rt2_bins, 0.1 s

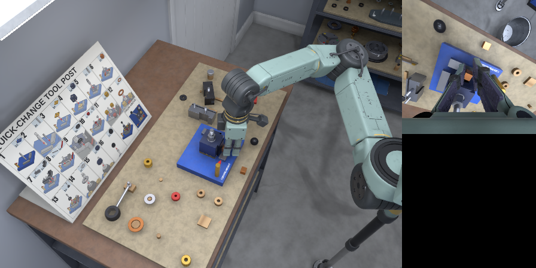R 609 8 78, 0 1 -100, -47 88 1, 15. Base. Camera 421 551 906, 28 -53 -80, -87 -48 1

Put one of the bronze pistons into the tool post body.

0 129 128 128 127 130 131 230 128 128 128
